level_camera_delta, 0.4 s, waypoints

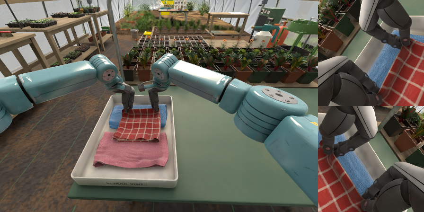R -17 392 456, 6 98 -18, -32 19 93, 0, tips 14 39 124, 22 49 125, 4 50 124. L -135 392 449, -6 98 -18, -32 -19 -93, 0, tips 16 -37 125, 22 -51 126, 5 -48 125. Base. Head 0 40. Camera 450, 0 64 77, 100 0 0

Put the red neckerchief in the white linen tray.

R495508499500500500500t505531484i497478488m500493496 L495507499t503467484i496525487m500511494 B500500500
